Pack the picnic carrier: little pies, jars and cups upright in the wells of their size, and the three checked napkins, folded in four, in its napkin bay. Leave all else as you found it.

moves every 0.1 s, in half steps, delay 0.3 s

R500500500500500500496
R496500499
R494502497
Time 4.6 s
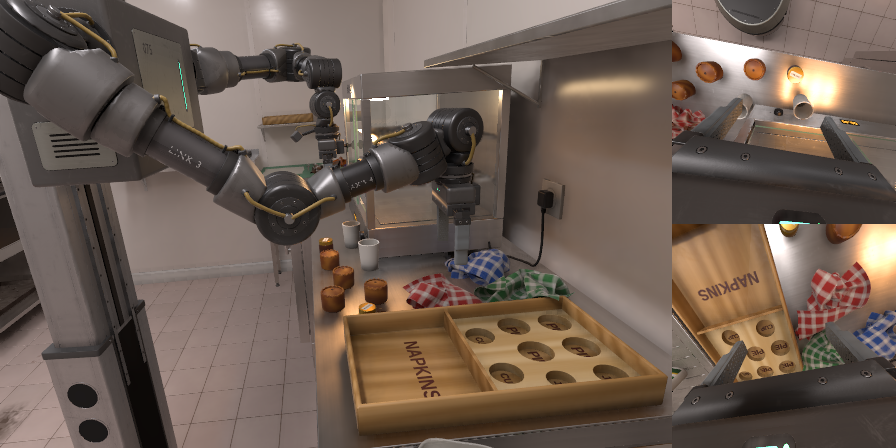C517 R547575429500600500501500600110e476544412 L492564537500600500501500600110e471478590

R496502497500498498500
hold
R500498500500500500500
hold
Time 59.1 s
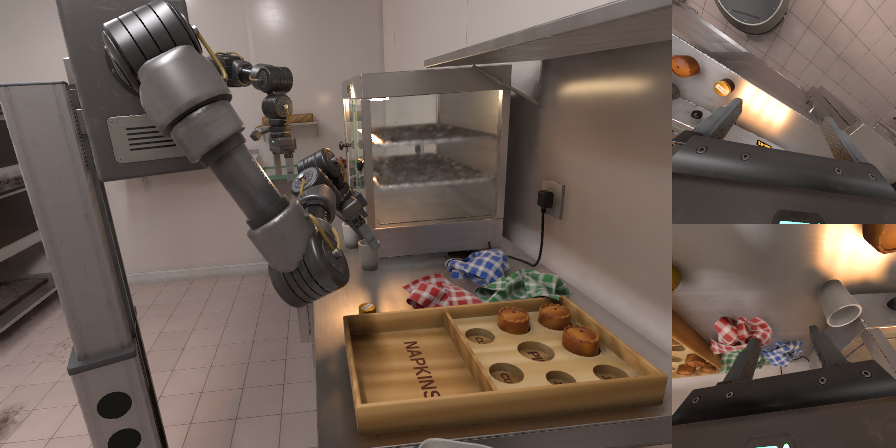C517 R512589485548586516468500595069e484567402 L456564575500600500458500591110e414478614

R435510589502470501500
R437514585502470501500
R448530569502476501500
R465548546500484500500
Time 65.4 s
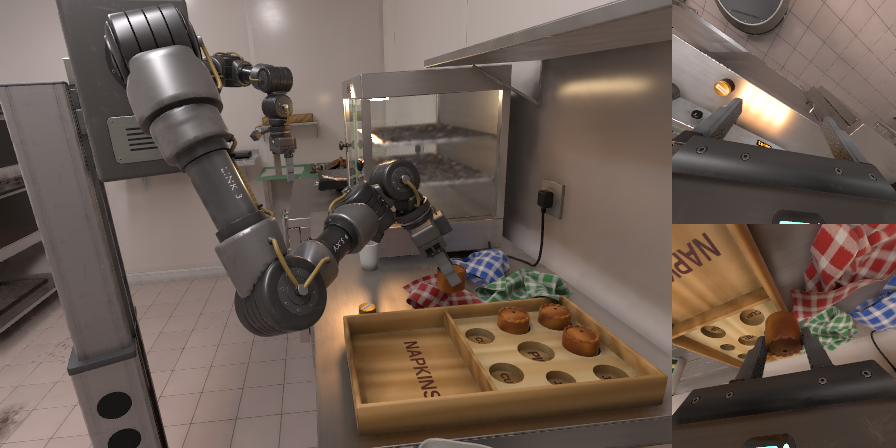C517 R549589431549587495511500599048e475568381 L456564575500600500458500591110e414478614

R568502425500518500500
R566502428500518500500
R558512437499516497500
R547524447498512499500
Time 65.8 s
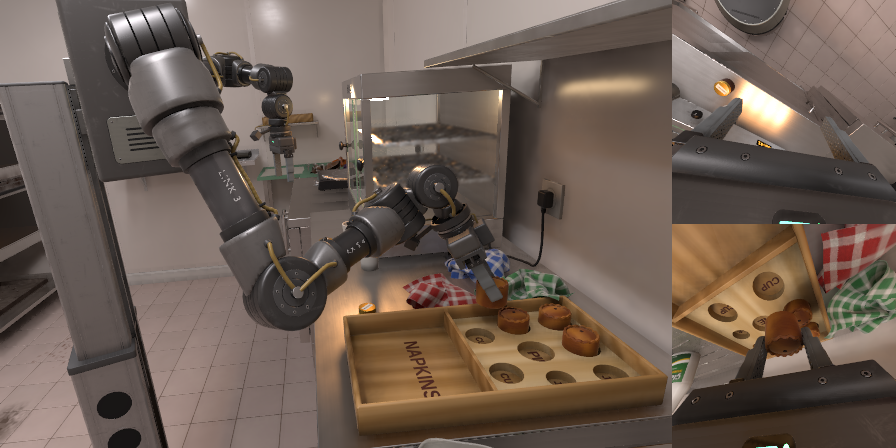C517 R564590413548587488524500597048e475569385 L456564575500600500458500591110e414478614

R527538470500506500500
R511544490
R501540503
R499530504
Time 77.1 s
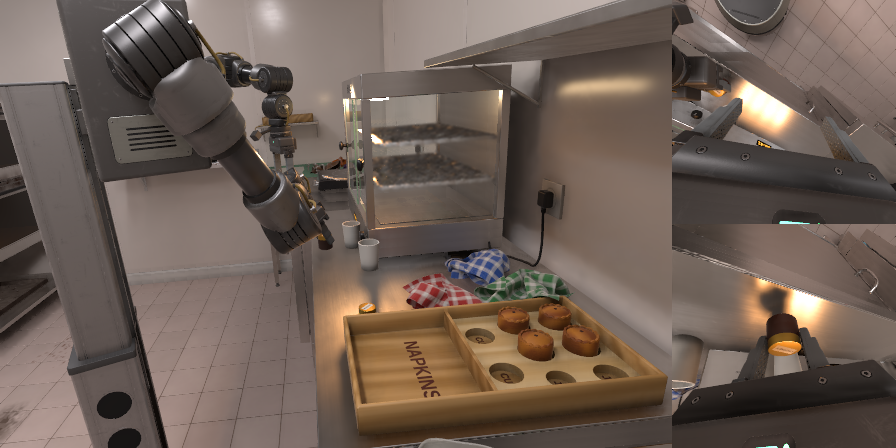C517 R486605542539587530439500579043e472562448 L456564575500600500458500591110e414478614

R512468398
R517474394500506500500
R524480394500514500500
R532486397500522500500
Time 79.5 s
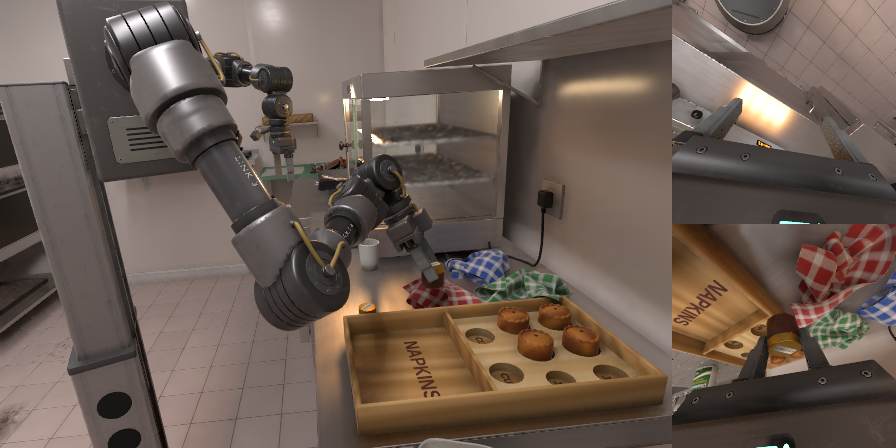C517 R544589434546587483534500594043e483563378 L456564575500600500458500591110e414478614

R572498430498534499500
R572498430500534500500
R572500430500532500500
R572500430500532500500
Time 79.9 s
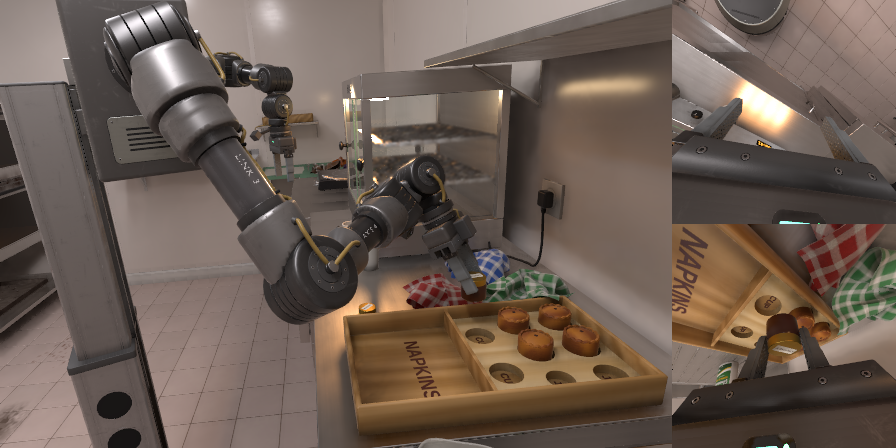C517 R557590421542587474553500585043e486562379 L456564575500600500458500591110e414478614

R572498430498532499500
R572498430498534499500
R571500432498534499500
R573500433501532498500
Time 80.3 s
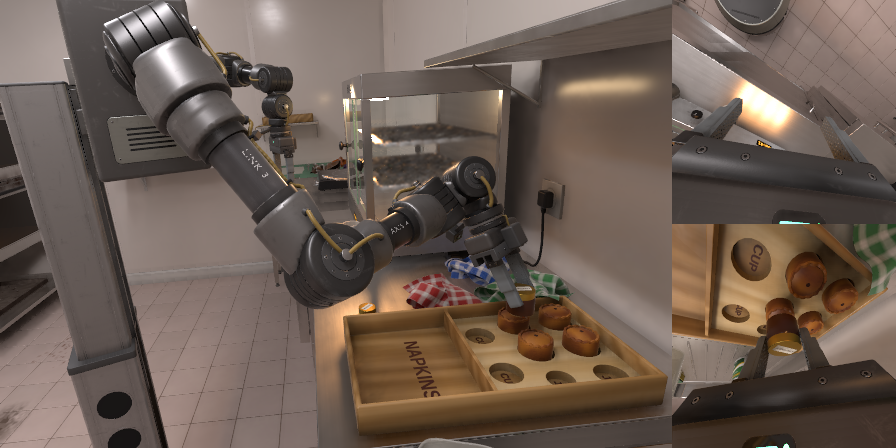C517 R571590406534587465571500570043e492558382 L456564575500600500458500591110e414478614

R570500433501530498500
R557514446498526499500
R542528461498520499500
R524542482
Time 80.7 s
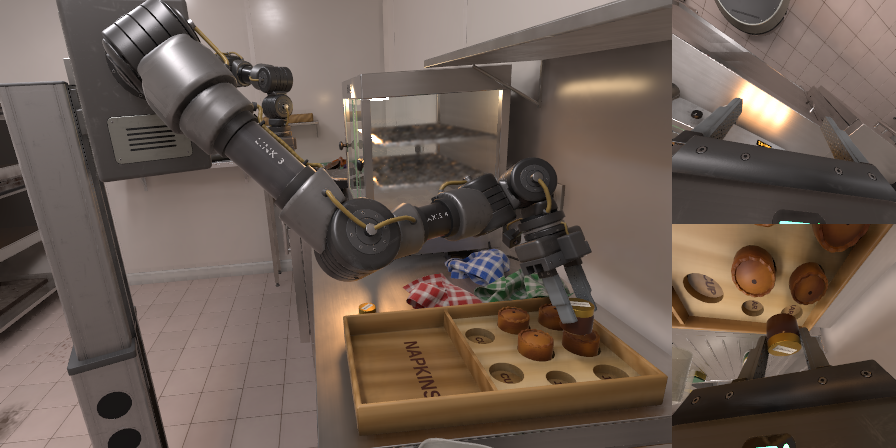C517 R586590391525587457586500551043e502552387 L456564575500600500458500591110e414478614

R509546494
R501540503
R499530502500500500500
hold
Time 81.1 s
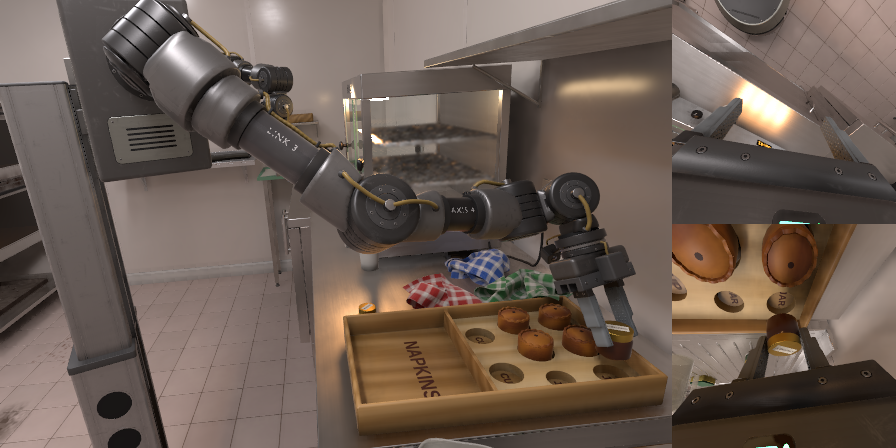C517 R595597382518587454593500537043e510545394 L456564575500600500458500591110e414478614

R501506503
hold
hold
hold
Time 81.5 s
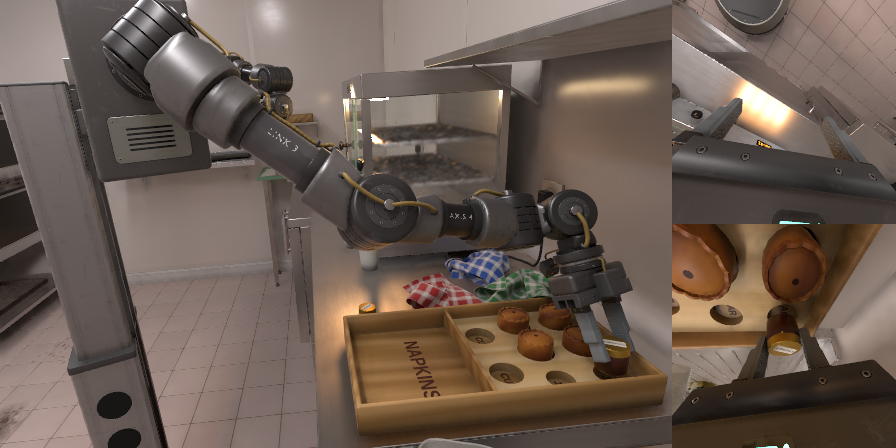C517 R595602382518587454593500537043e510545397 L456564575500600500458500591110e414478614

hold
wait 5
R501502498
R501506498
R501512498
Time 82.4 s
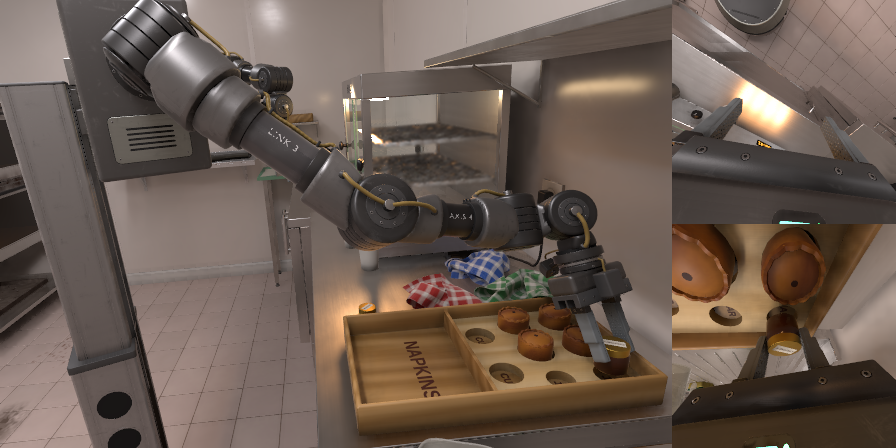C517 R595602383518587454593500537043e510545397 L456564575500600500458500591110e414478614

R500518500
R500520500
R500518500
R500516500
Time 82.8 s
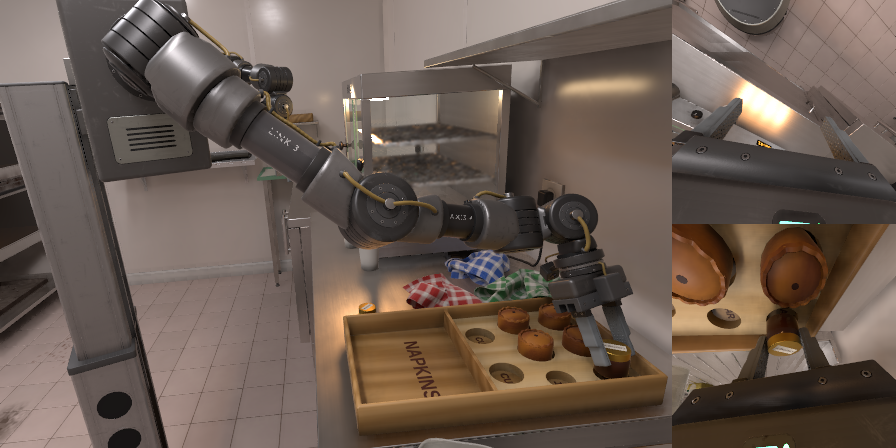C517 R596604382518587454593500538043e510545398 L456564575500600500458500591110e414478614

R500512500
R500506500
hold
hold
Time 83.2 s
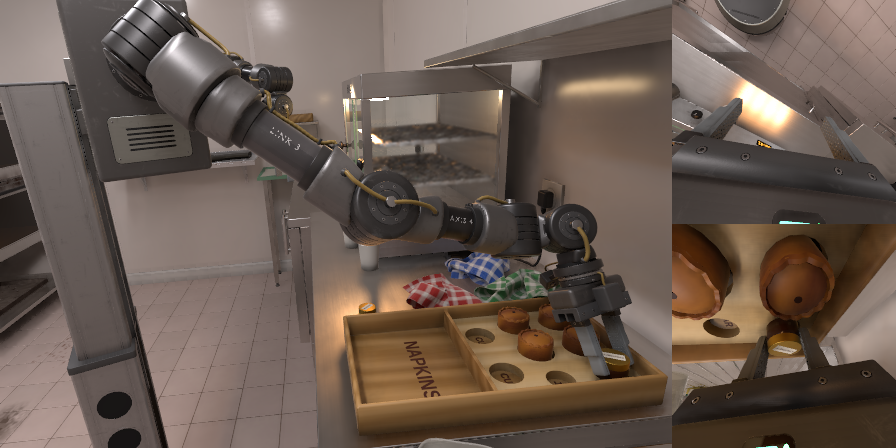C517 R596608382518587454593500537043e511545400 L456564575500600500458500591110e414478614

R500500500500500500505
hold
hold
hold
hold
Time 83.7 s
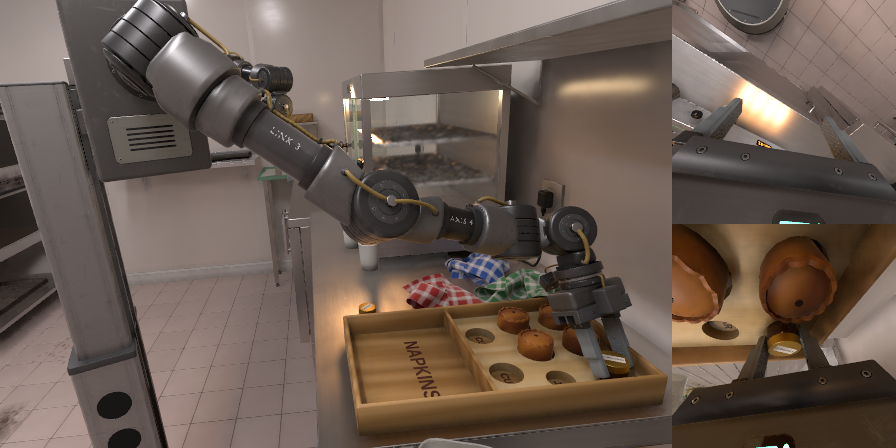C517 R596609382518587454593500537047e511544400 L456564575500600500458500591110e414478614

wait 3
R500488500
R500474500
R498460499
R498450499
R498444499
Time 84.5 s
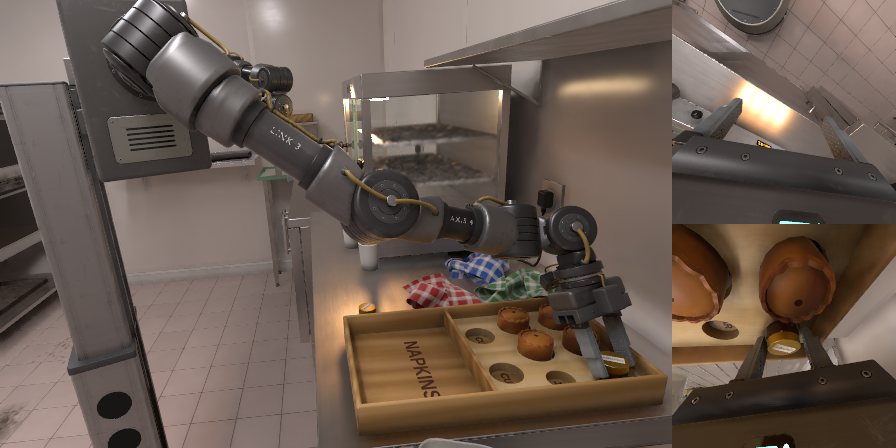C517 R596608382518587454593500537048e511544400 L456564575500600500458500591110e414478614

R495444504
R476452515500494500500
R454466530500486500500
R431484543500478500500
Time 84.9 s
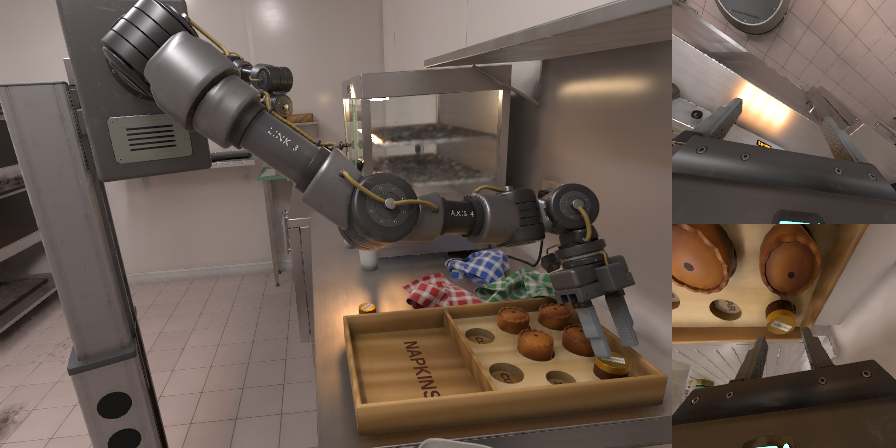C517 R596598382519587454593500538048e510545396 L456564575500600500458500591110e414478614

R420494550500476500503
R415502554500474500500
R413502556499474502500
R415504557499474502500
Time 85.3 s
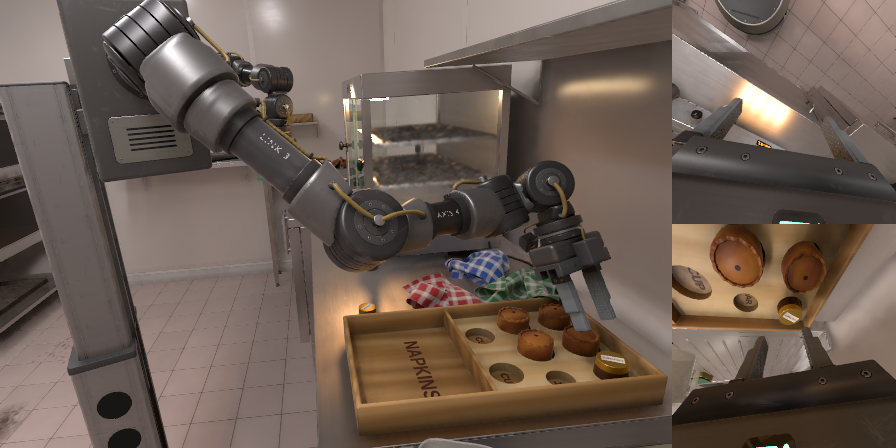C517 R588591388523587456589500546048e503551388 L456564575500600500458500591110e414478614

R415504557500474500500
R415504557500474500500
R416502555499476502503
R416502555501476503500
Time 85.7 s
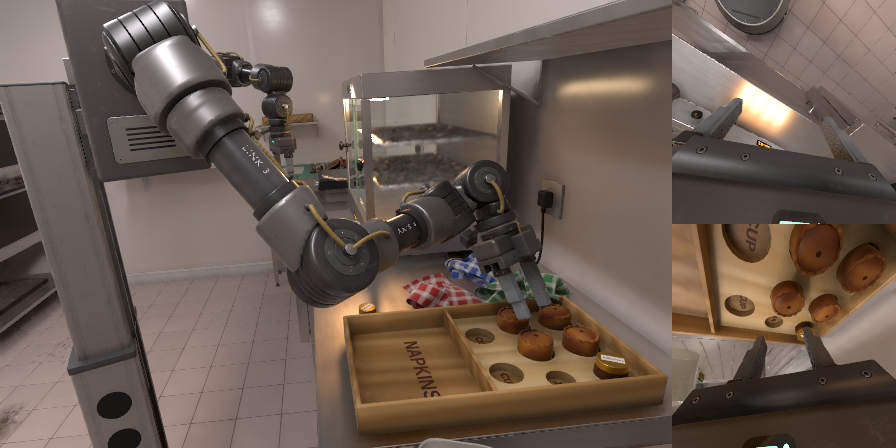C517 R570591399531586460579500561051e492557378 L456564575500600500458500591110e414478614

R415504557502474501500
R414504559500474500500
R414502559500474500500
R415502557502474501500
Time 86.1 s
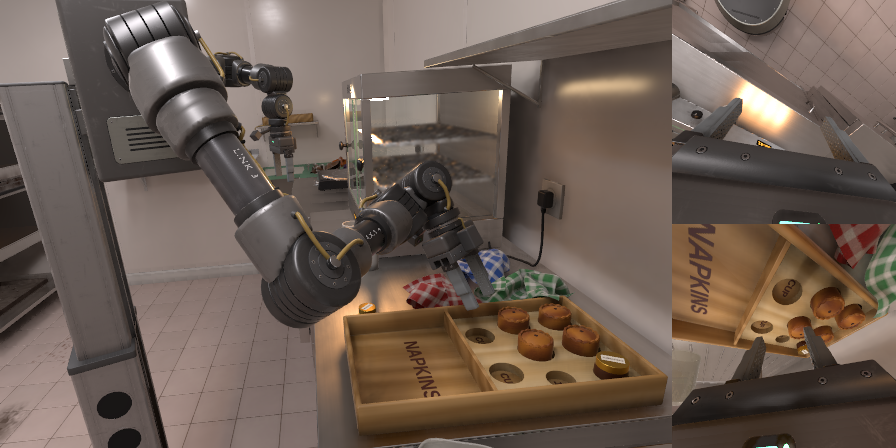C517 R553591411537586466567500574054e486558371 L456564575500600500458500591110e414478614

R414504559502474501503
R414504559500474500500
R415502557500474500504
R414504559501474503500
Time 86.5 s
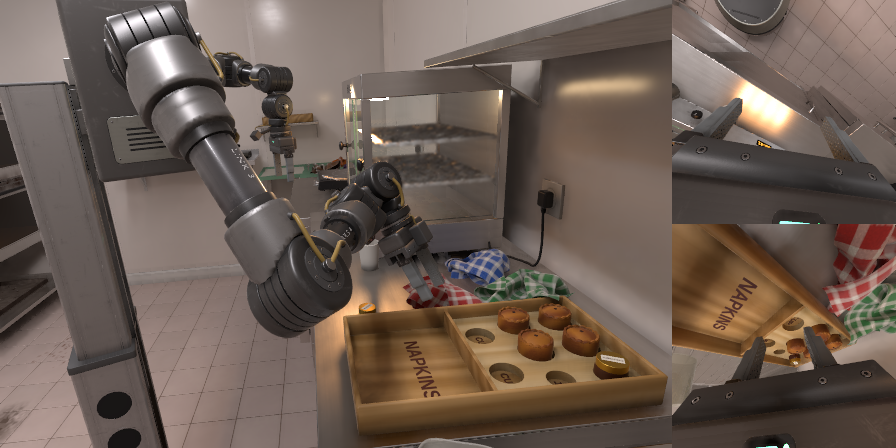C517 R536591423543586474552500586054e483558367 L456564575500600500458500591110e414478614

R418512556501474503500
R438532543500480500500
R464550526500490500500
R482562512502496501500
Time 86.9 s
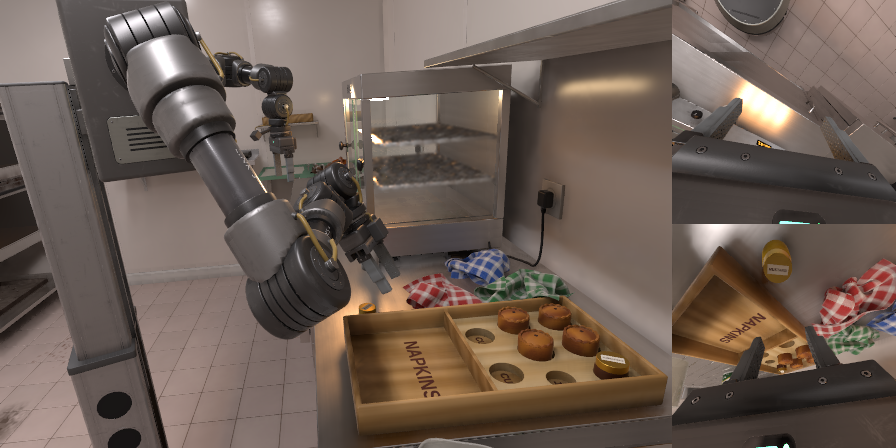C517 R518592435547586482535500594058e483559369 L456564575500600500458500591110e414478614

R494562506502498501497
R500552500
R500540500
R500530500500500500497
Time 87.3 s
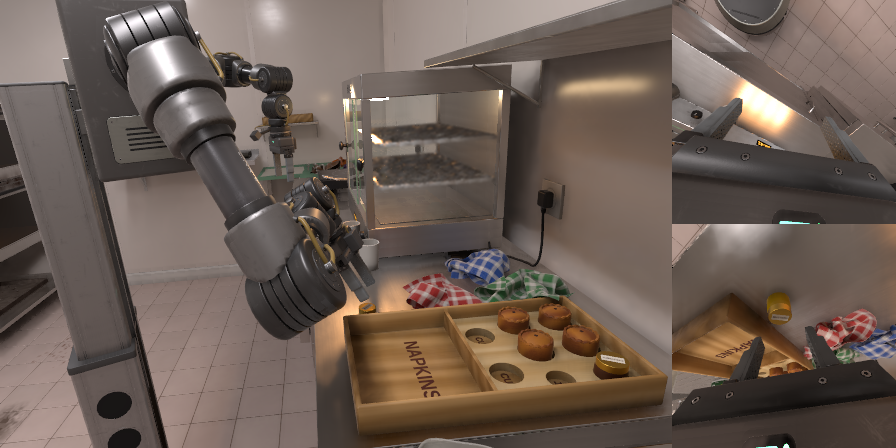C517 R509601441548586487526500597058e482561371 L456564575500600500458500591110e414478614

R500520500
R500510500
hold
hold
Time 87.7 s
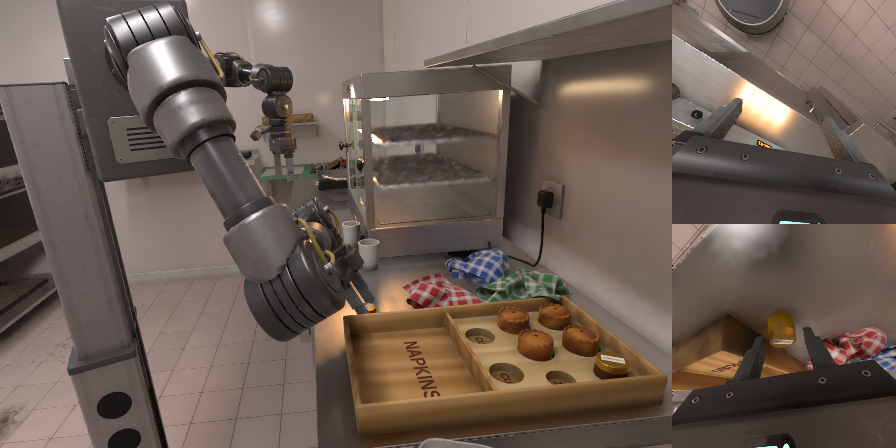C517 R509609441549586487526500597052e482561370 L456564575500600500458500591110e414478614

hold
R500500500502500501497
hold
R500500500500500500500
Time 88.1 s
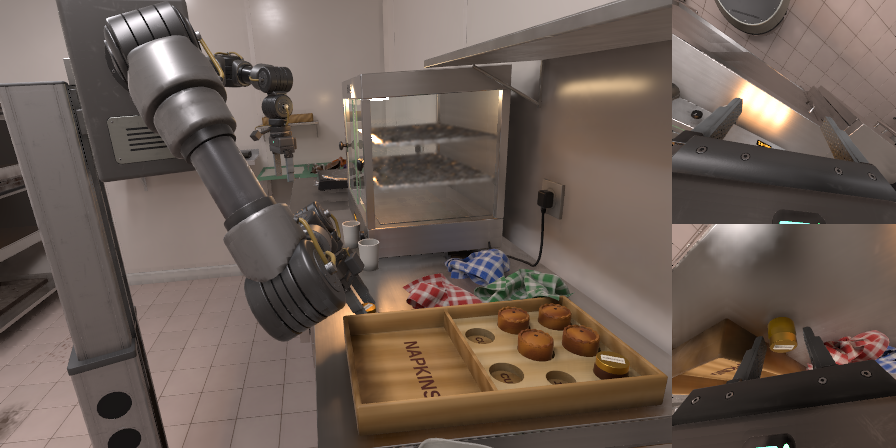C517 R509611441549586487526500597052e482561370 L456564575500600500458500591110e414478614

hold
R500500500500500500497
hold
R498498499500500500497
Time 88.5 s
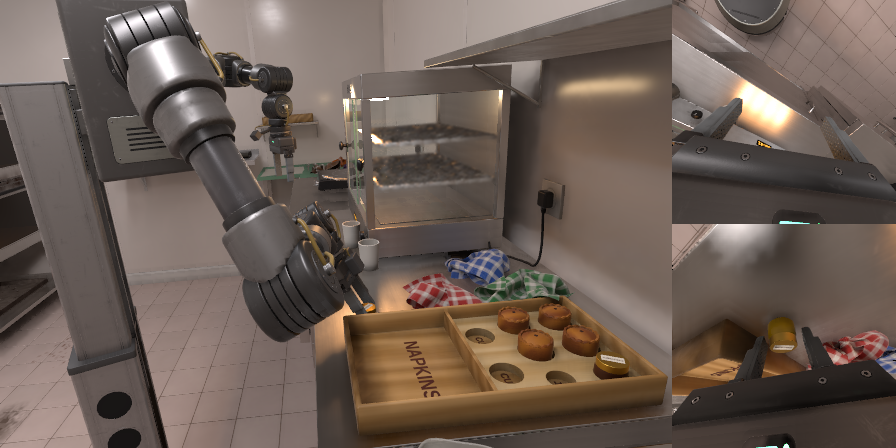C517 R509611441548587487526500597049e481561370 L456564575500600500458500591110e414478614

hold
R500500500500500500497
hold
R500500500500500500497
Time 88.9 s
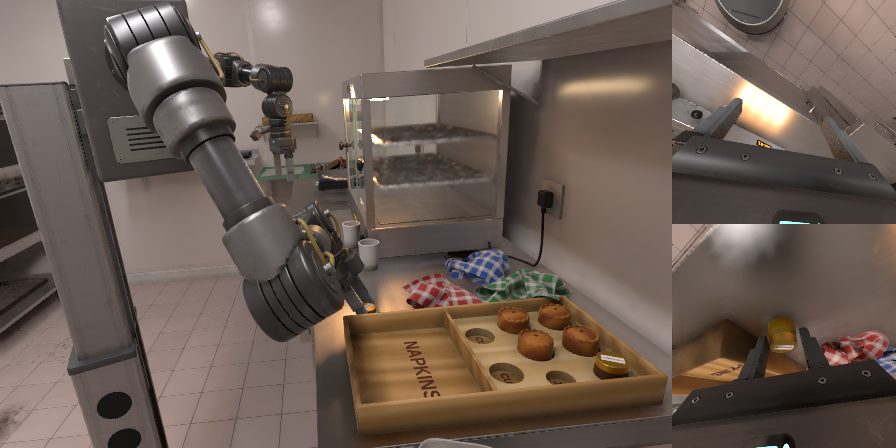C517 R509611441548587487526500597043e481561370 L456564575500600500458500591110e414478614

hold
R500500500500500500497
hold
hold
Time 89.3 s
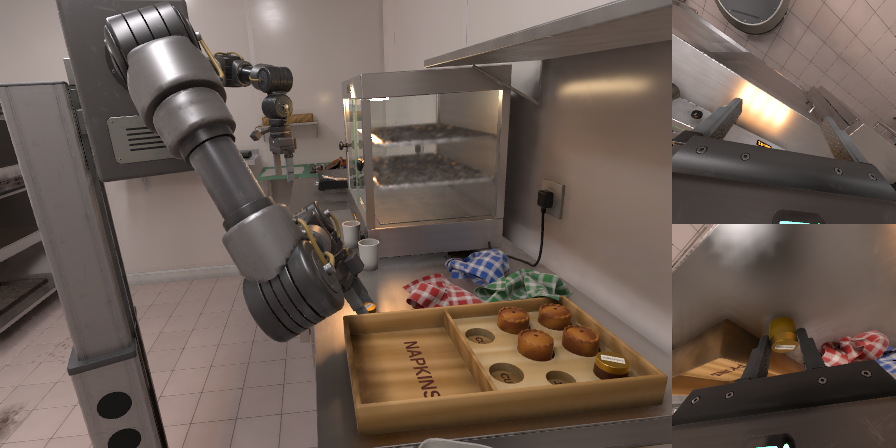C517 R509611441548587487526500597037e481561370 L456564575500600500458500591110e414478614

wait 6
R500484500
R500468500
R500450500
R501436498
R505430496
R512434489500502500500
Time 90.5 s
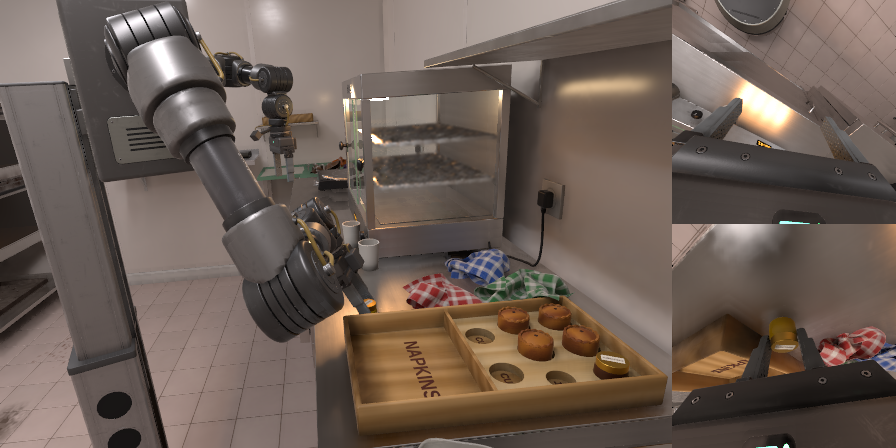C517 R509609441548587488526500597037e481561370 L456564575500600500458500591110e414478614

R534448470498512499500
R556466451498522499500
R571482439500526500500
R575494432500526500500
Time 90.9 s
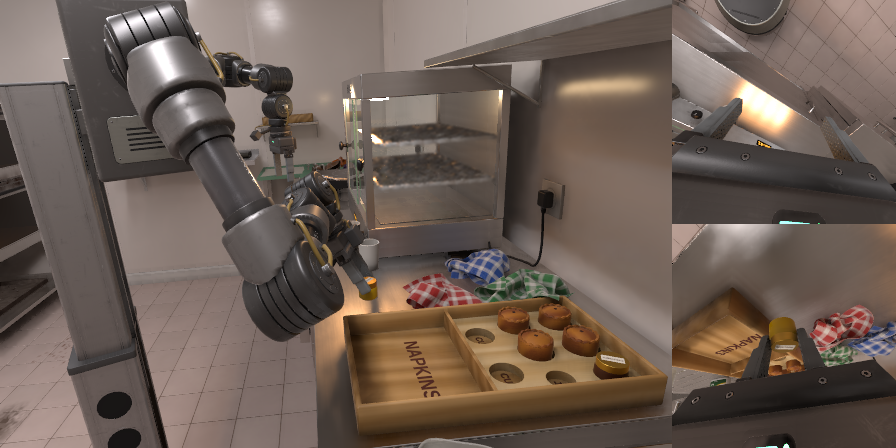C517 R509596441548587488526499597037e481561370 L456564575500600500458500591110e414478614

R577498433498526499500
R577500433498528499500
R577500433498528499500
R576500435499526497500
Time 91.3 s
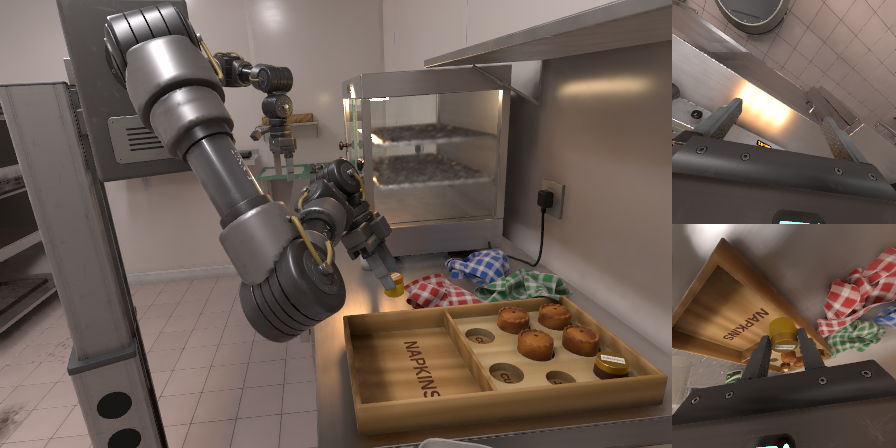C517 R523590429545587480542500591037e481559366 L456564575500600500458500591110e414478614

R579500434501526498500
R578500432500526500500
R578500432498526499500
R579498434498528499500
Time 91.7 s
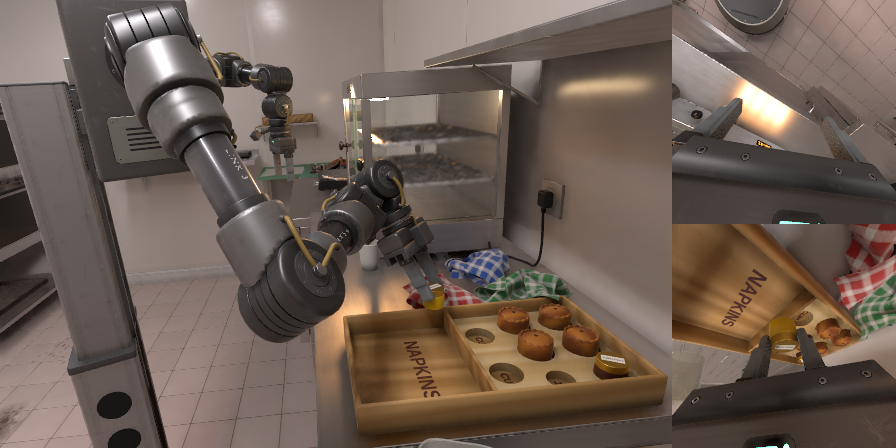C517 R539590415540587471558500581037e481558365 L456564575500600500458500591110e414478614

R576500435498528499500
R576500435499526497500
R577500433499526497500
R575500437500526500500
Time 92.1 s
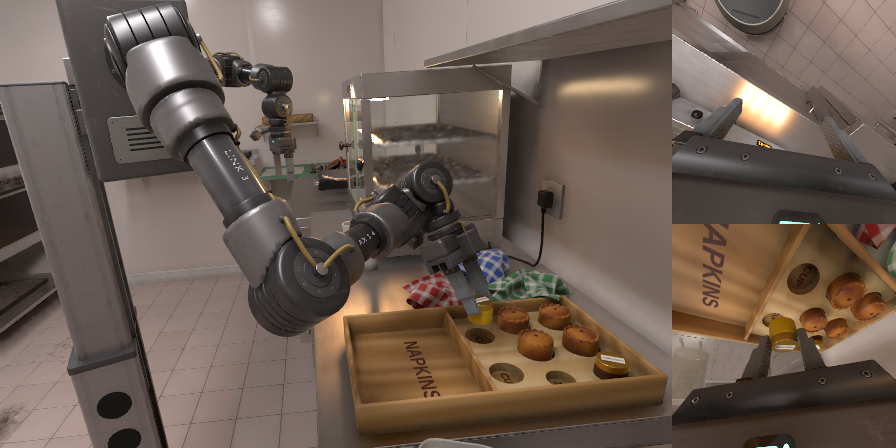C517 R552590402535587465571500571037e484558368 L456564575500600500458500591110e414478614

R563514448500522500500
R548530462498516499500
R528542480498508499500
R510546495
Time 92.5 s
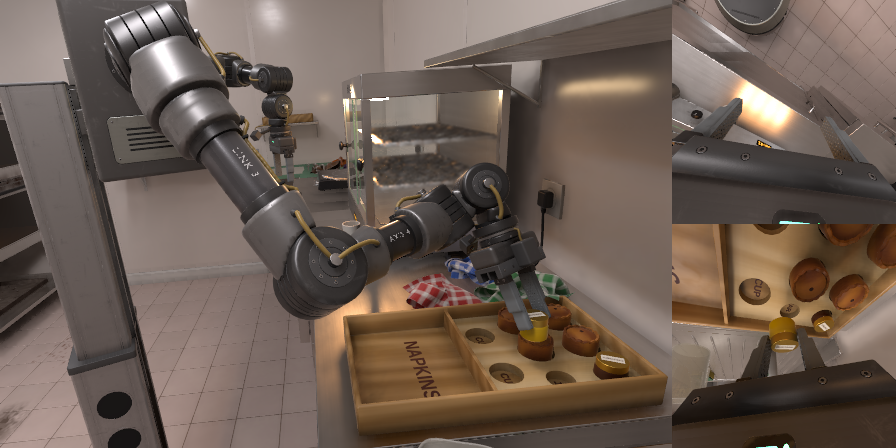C517 R570590387526587458584500554037e490556374 L456564575500600500458500591110e414478614

R500542500
R500532500
R499516502
hold
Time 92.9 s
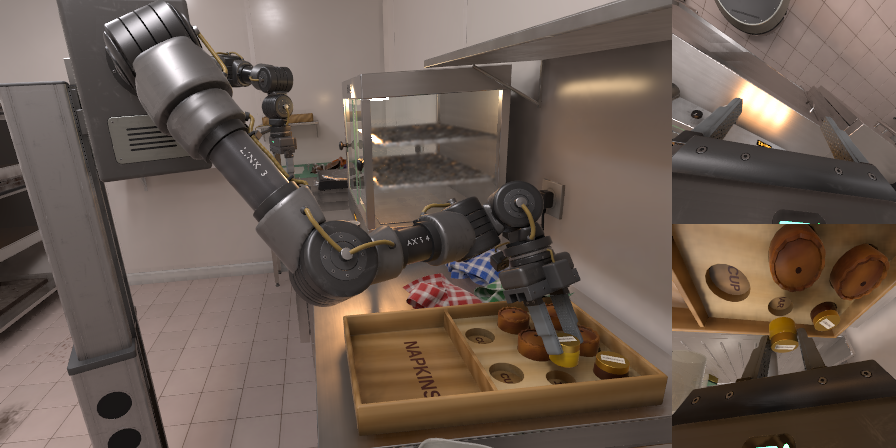C517 R576597382523587456588501547037e493557380 L456564575500600500458500591110e414478614

hold
hold
hold
hold
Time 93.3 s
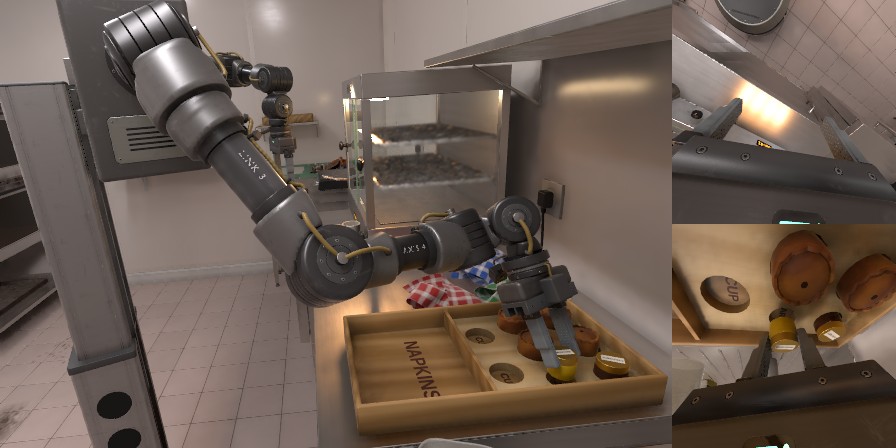C517 R576602382523587456588501547037e492558381 L456564575500600500458500591110e414478614

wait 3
R503504499
R504508498
R503514499
R500518500
R500522500
R500520500
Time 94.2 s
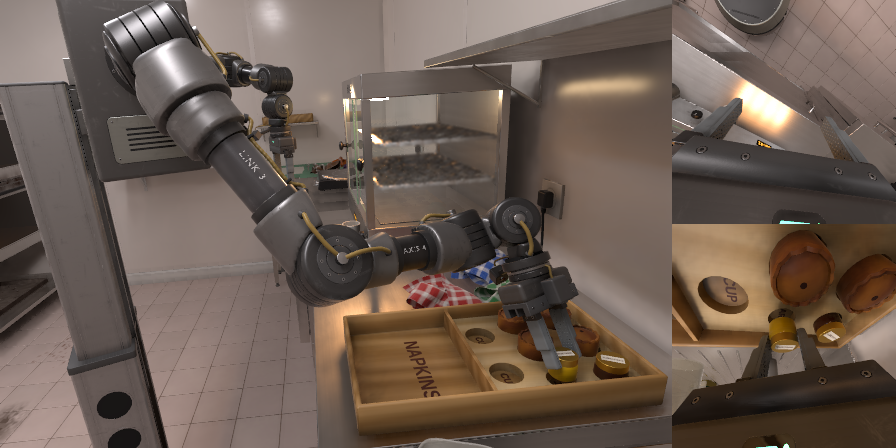C517 R577603381523587456588500547037e492558382 L456564575500600500458500591110e414478614

R498518499
R501518496
R502514494
R503510492500502500508
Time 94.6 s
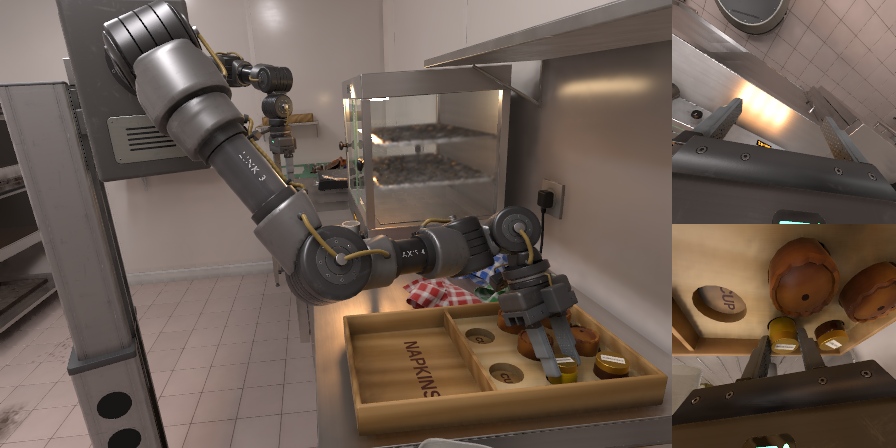C517 R577607382523587456588500547037e491559384 L456564575500600500458500591110e414478614

hold
R503506492
hold
hold
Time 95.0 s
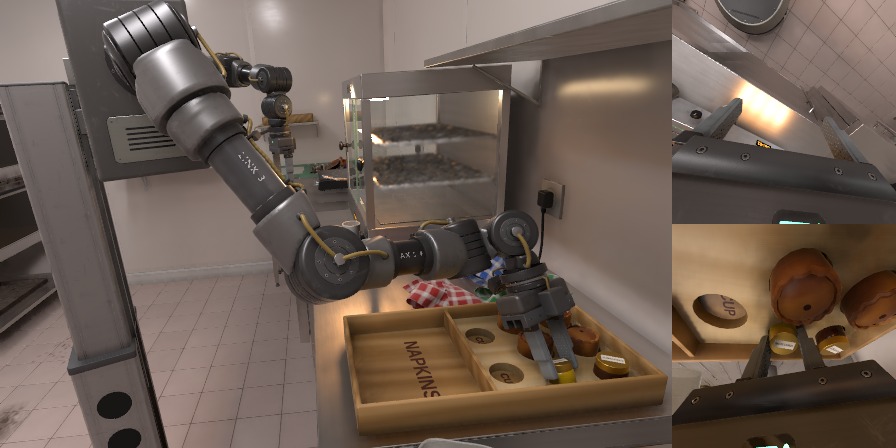C517 R576608383523587456588500547037e491560385 L455564576500600500458500591110e414478614

hold
R501504491500500500510
R501504491500500500505
hold
hold
